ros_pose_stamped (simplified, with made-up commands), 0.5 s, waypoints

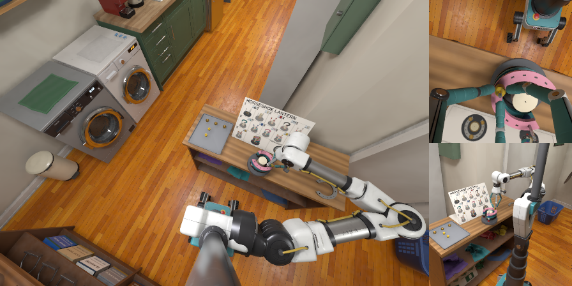R 398 -254 139, 0 0 -100, 40 92 0, 22, tips 0 -17 199, 14 8 199, -16 9 199. Base. Camera 58 5 1014, 40 11 -91, 25 -97 -1
pose: {position: {x: 0.3979, y: -0.2541, z: 0.1386}, orientation: {x: 0.203, y: 0.979, z: 0.000, w: 0.001}}
gripper: {position: 0.0218}
thumb: {thumb_x: 0.0000, thumb_y: -0.0172, thumb_z: 0.1992}
index: {index_x: 0.0143, index_y: 0.0084, index_z: 0.1991}
middle: {middle_x: -0.0159, middle_y: 0.0087, middle_z: 0.1994}
base: {forward: 0.0000, left: 0.0000, turn_left: 0.000}

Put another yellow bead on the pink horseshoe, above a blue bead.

pose: {position: {x: 0.4333, y: -0.1459, z: 0.1714}, orientation: {x: 0.202, y: 0.979, z: -0.001, w: 0.000}}
gripper: {position: 0.0276}
thumb: {thumb_x: 0.0000, thumb_y: -0.0201, thumb_z: 0.1992}
index: {index_x: 0.0167, index_y: 0.0103, index_z: 0.1992}
middle: {middle_x: -0.0179, middle_y: 0.0097, middle_z: 0.1994}
